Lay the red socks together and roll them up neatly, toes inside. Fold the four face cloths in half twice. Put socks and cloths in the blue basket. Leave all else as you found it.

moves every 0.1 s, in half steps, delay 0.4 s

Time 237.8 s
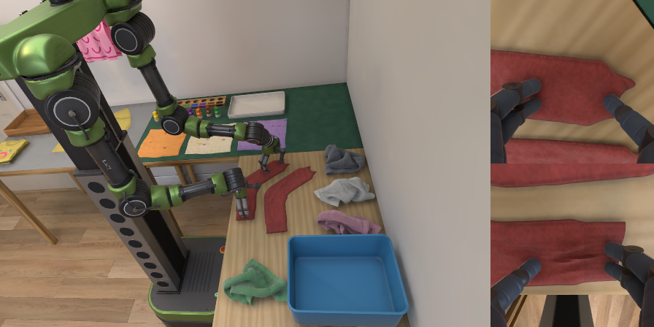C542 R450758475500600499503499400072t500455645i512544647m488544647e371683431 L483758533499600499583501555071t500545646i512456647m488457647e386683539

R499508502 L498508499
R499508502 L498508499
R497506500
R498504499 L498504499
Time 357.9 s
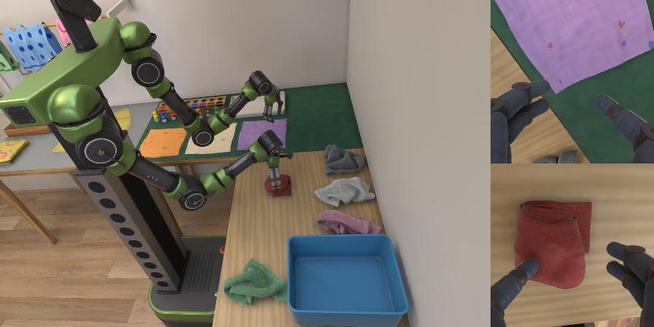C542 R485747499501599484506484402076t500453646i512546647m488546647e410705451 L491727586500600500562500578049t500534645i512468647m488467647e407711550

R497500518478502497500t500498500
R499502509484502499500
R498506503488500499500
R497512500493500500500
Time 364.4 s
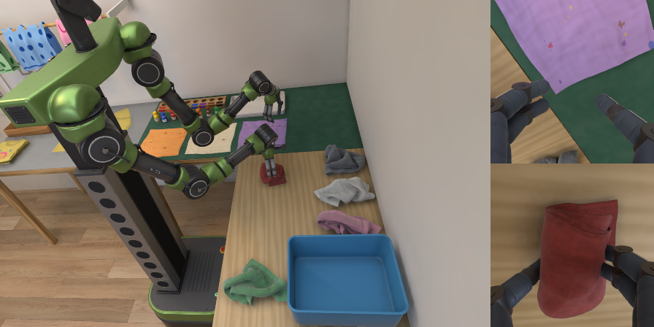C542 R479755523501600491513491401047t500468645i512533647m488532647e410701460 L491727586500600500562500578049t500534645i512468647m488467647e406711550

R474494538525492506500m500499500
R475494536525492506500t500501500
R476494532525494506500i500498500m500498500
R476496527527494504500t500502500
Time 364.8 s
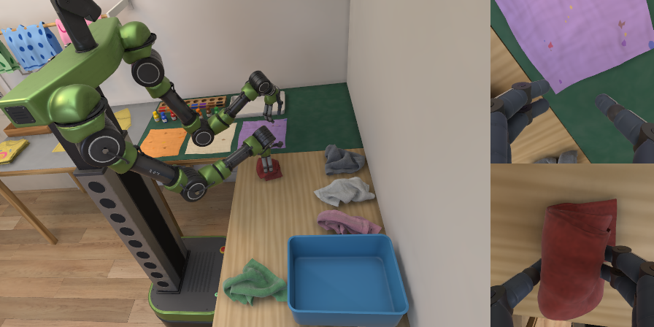C542 R475754530499600505517505402043t500470645i512531646m488530646e409703459 L491727586500600500562500578049t500534645i512468647m488467647e406711550

R480496522528494505500
R482498519528496505500
R484498516529498508500i500498500m500499500
R484498516529498508500t500501500
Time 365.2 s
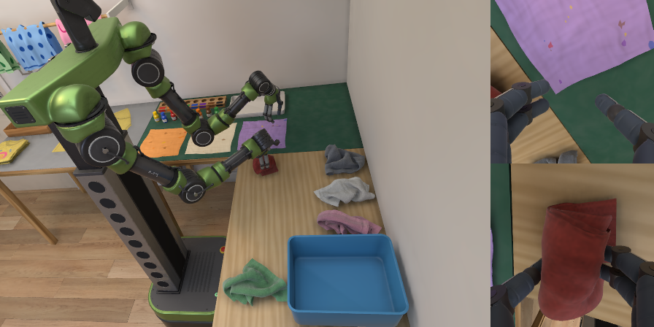C542 R471753537495598519521520404042t500470645i512530646m488529646e407704458 L491727586500600500562500578049t500534645i512468647m488467647e407711550

R483498515529498508500m500499500
R483500515530498506500t500502500m500499500
R485500511530498506500m500498500
R488500511530498506500i500499500
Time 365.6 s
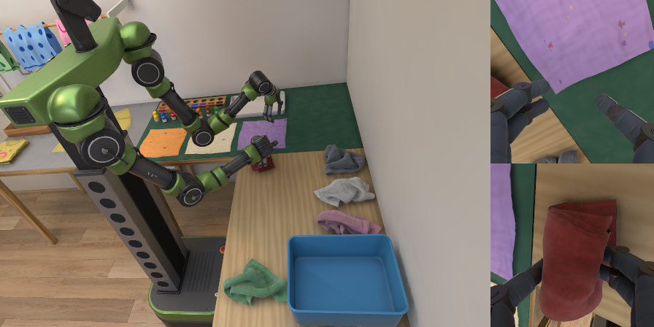C542 R468753541491593536522537410039t500472645i512529646m488528646e406705456 L491727586500600500562500578049t500534645i512468647m488467647e407711550

R488500511529498508500i500498500
R487500508529498508500t500501499
R488500506529498508500m500499500
R489500502529498508500t500501500
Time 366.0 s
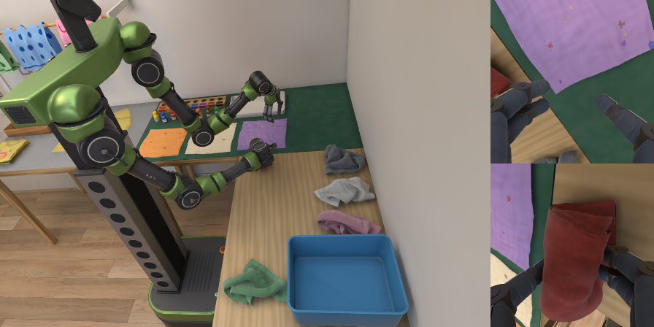C542 R465753544487585551522553418037t500473645i512528646m488527646e404706454 L491727586500600500562500578049t500534645i512468647m488467647e407711550

R493498500521500505500t500501500
R496498499510500502500
Rm500499500
Ri500499500
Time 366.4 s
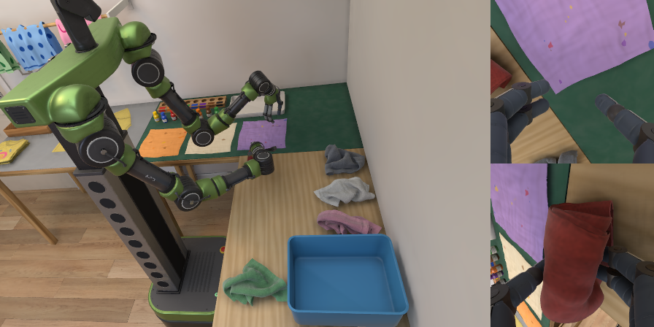C542 R463753546482574565520567429035t500474645i512527646m488526646e404707452 L491727586500600500562500578049t500534645i512468647m488467647e407711550

hold
hold
Rt500501500
hold
R498498496498500499500t500494501i500505501m500506501
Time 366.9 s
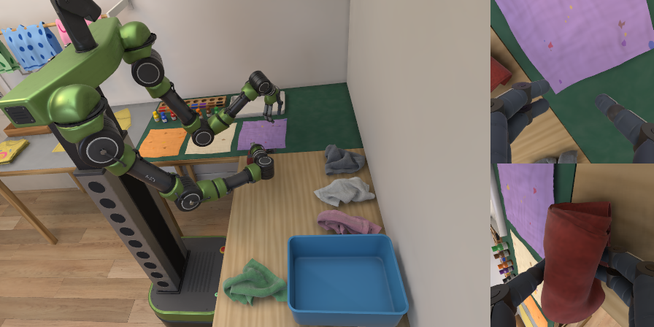C542 R463752546481569569518572433035t500474645i512527646m488525646e405707452 L491727586500600500562500578049t500534645i512468647m488467647e407711550

R497500493496500499500t500484501i500514501m500515501
R499500492494500498500t500480500i500518500m500519500
R500498490492500497500m500515500
R501498488491500496500
R499496487488500496500
R500496486485500497500
R502496487483500496500
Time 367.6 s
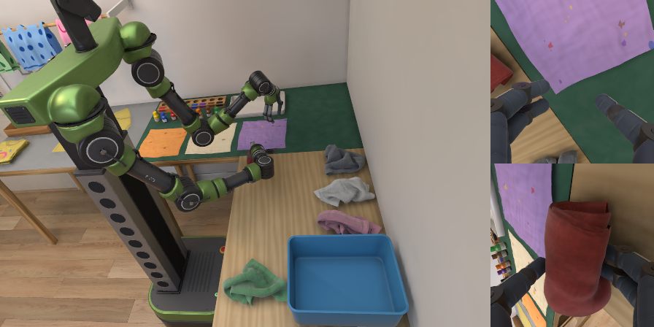C542 R463753545481571568519571432059t500461646i512538647m488537647e404707452 L491727586500600500562500578049t500534645i512468647m488467647e407711550

R503496485482500495500
R503496485482500495500
R501496484482500495500
R501498484482500495500
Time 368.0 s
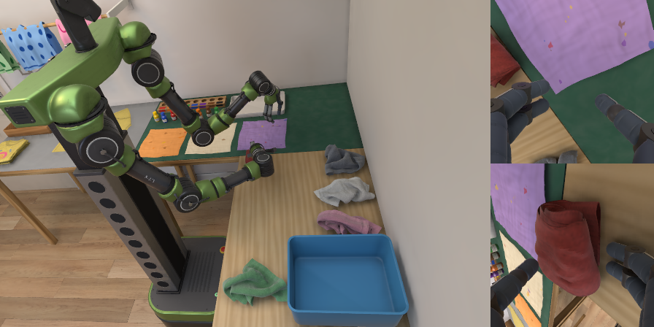C542 R463752543482576563520565427074t500454645i512545647m488545647e403707451 L491727586500600500562500578049t500534645i512468647m488467647e407711550

R503500482480500493500
R503500482480500493500
R503500482480500493500
R503500485479500495500
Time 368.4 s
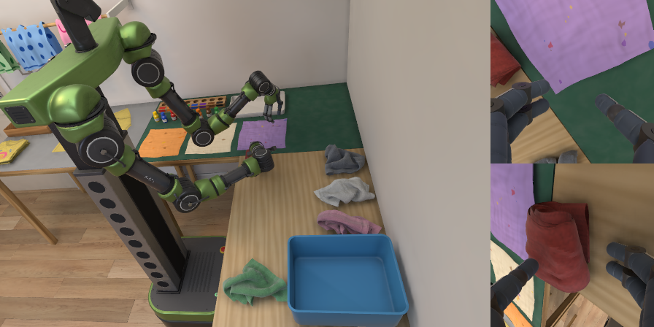C542 R464752541485583554522556420074t500454645i512545647m488545647e403707451 L491727586500600500562500578049t500534645i512468647m488467647e407711550

R501500488479500495500
R500498493482500495500
R499498494488500496500
R498498496492500497500
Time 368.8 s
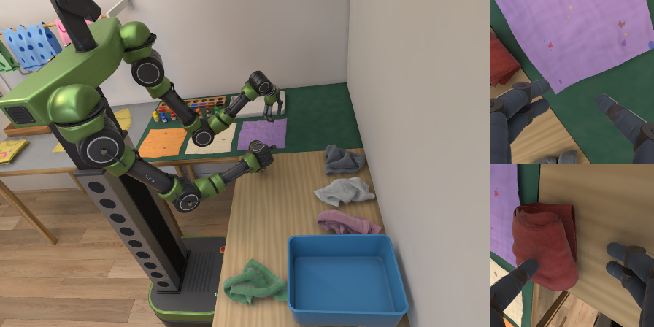C542 R465753538488589544524546414074t500454645i512545647m488545647e403707452 L491727586500600500562500578049t500534645i512468647m488467647e407711550

R500496497494500498500
R498492499494500498500
R498488499492500497500
R497482500492500497500
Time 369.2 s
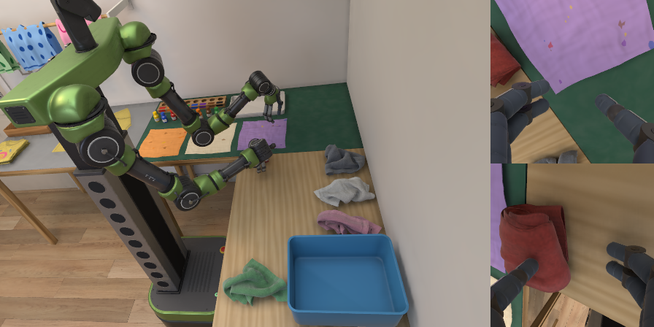C542 R465753536490594534525535410074t500454645i512545647m488545647e403707453 L491727586500600500562500578049t500534645i512468647m488467647e407711550

R497476500492500497500
R496470499491500499500
R498466499490500498500
R498460499491500496500
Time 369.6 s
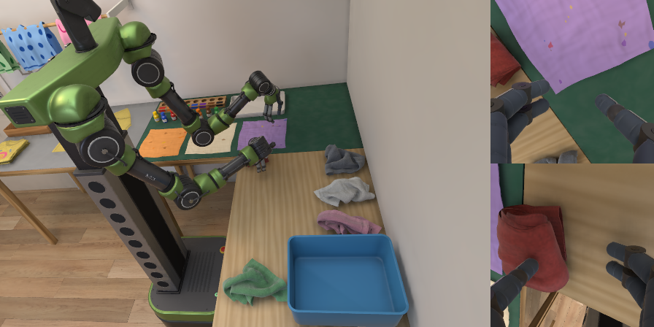C542 R465752536492595530525531408074t500454645i512545647m488545647e403707454 L491727586500600500562500578049t500534645i512468647m488467647e407711550

R498456499492500497500
R498456499492500497500
R498470499
hold
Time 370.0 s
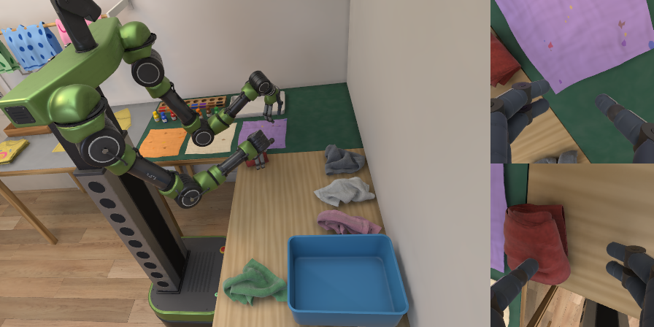C542 R465748536493597525526526407074t500454645i512545647m488545647e404706455 L491727586500600500562500578049t500534645i512468647m488467647e407711550

hold
hold
R497498498
R497492498 L498492499
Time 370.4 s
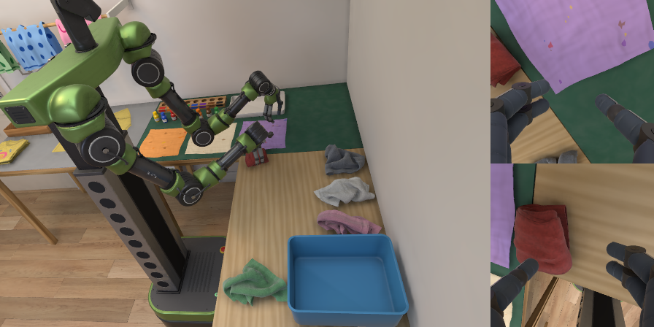C542 R465741536495598520526521406074t500454645i512545647m488545647e405705457 L491727586500600500562500578049t500534645i512468647m488467647e407711550

R497480498e502480501 L498478499e503482500
R498462499e503462502 L498460499e503462500
R498444499e503448502 L497444498e504448501
R497436498e503446502 L497436498e506446502
R497440498e503446502 L497440498e504448501
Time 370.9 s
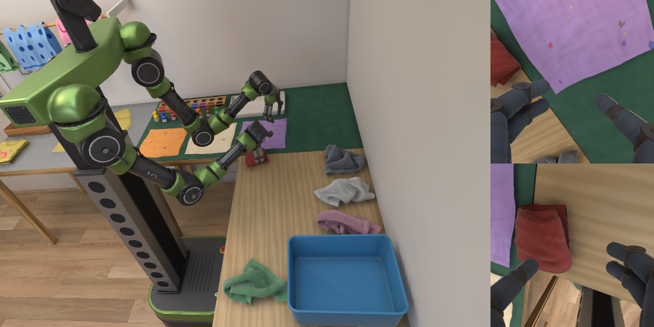C542 R465740536495598520526521406074t500454645i512545647m488545647e405705457 L491727586500600500562500578049t500534645i512468647m488467647e407711550

R498446499e503446502 L500444497e504448501
R498448499e503446502 L500446497e503448500
R498448499e503446502 L498446499e503448500
R498450499e502448501 L497450498e500448500
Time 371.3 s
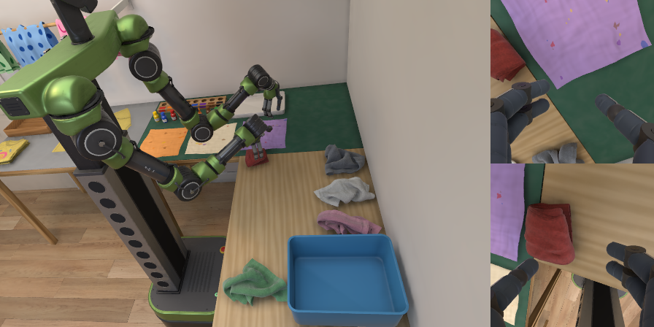C542 R465731536495598520526521406074t500454645i512545647m488545647e405696457 L491717586500600500562500578049t500534645i512468647m488467647e407702550

R497462498e500450500 L497462498e496452499
R497478498 L497478498
hold
hold
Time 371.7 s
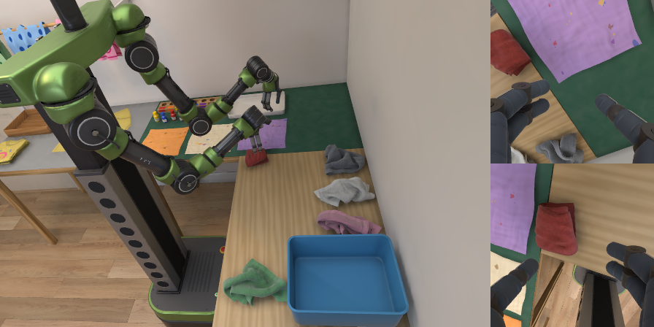C542 R465723536495598520526521406074t500454645i512545647m488545647e405689457 L491709586500600500562500578049t500534645i512468647m488467647e407695550

hold
R499498494t500501500i500499500 L500498497
R499500480497504500500m500499500 L499500487495494497500
R497504462494508498500m500500499 L500502476489488492500i500499500m500499500
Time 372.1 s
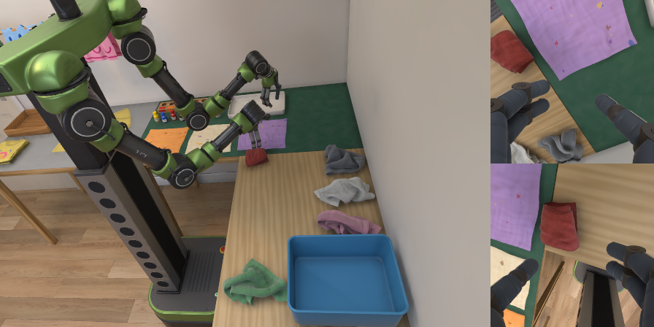C542 R465718536495598520526521406074t500454645i512545647m488545647e405683457 L491704586500600500562500578049t500534645i512468647m488467647e407689550

R497508449491510499500t500503500i500498500m500498500 L500504466486482488500
R498510443490510498500i500497500m500497500 L500504461485480487500
R500510441490512498500t500503500i500498500m500498500 L501504460483478486500
R499512438490512498500t500502500i500497500m500497500 L503506458480476486500t500501500i500499500
